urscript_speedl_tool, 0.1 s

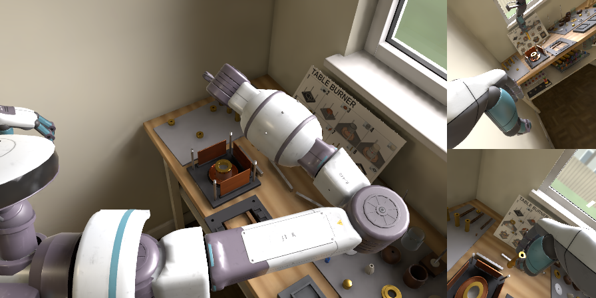R 95 841 841, 0 100 2, 83 -1 55, 9, tips 22 45 152, 34 74 154, 9 74 153. L -543 842 754, 0 100 1, -87 1 -48, 58, tips 21 -19 153, 30 -97 154, 6 -97 155. Base. Camera 1100, 0 75 66, 100 0 0

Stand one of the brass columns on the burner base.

speedl(in_tool([-0.034, -0.018, 0.068, 0.00, 0.00, 0.00]), a=5) # right
rq_move(255) # right
set_thumb([0.000, 0.000, 0.000]) # right
set_index([0.000, 0.000, 0.000]) # right
set_middle([0.000, 0.000, 0.000]) # right
speedl(in_tool([0.000, 0.000, 0.000, 0.00, 0.00, 0.00]), a=5) # left
rq_move(131) # left
set_thumb([0.000, 0.000, 0.000]) # left
set_index([0.000, 0.000, 0.000]) # left
set_middle([0.000, 0.000, 0.000]) # left
set_base([0.000, 0.000, 0.00])
